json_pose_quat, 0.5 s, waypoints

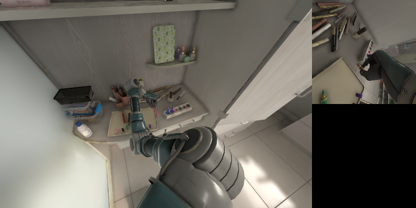R 417 -446 96, -26 14 -95, -49 -87 0, 0, tips 15 41 124, 16 62 125, 7 44 63, -10 42 56, -22 42 51. Base. Head -53 47. Camera 102 -67 656, 41 -54 -74, -80 -60 0
{"arm": {"position": [0.417, -0.446, 0.096], "rotation": [0.037, -0.956, 0.251, 0.148], "gripper": 0.000, "thumb": [0.015, 0.041, 0.124], "index": [0.016, 0.062, 0.125], "middle": [0.007, 0.044, 0.063], "ring": [-0.010, 0.042, 0.056], "little": [-0.022, 0.042, 0.051]}, "base": [0.000, 0.000, 0.000], "head": [-0.924, 0.825]}

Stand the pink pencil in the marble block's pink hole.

{"arm": {"position": [0.321, -0.439, 0.127], "rotation": [-0.011, -0.994, 0.087, -0.061], "thumb": [0.016, 0.050, 0.121], "index": [0.017, 0.052, 0.122], "ring": [-0.011, 0.043, 0.056]}}
